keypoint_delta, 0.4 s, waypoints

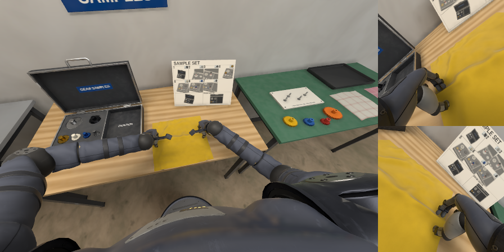R 81 666 423, 0 100 0, -22 0 98, 27, tips 14 21 125, 24 62 126, 6 64 125, -10 41 66, -21 39 60. L -194 666 363, 0 100 0, 21 0 -98, 29, tips 15 -20 124, 24 -64 125, 6 -65 125, -10 -40 66, -21 -39 60. Base. Head -13 54. Camera 682, 0 81 58, 100 0 0

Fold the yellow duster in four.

R501506501498500508502501490t501501500i500490500m500492500r500500500l500500499 L499505501497500506501501491t501499500i499509500m500506500r500500499l500500500 B500500499
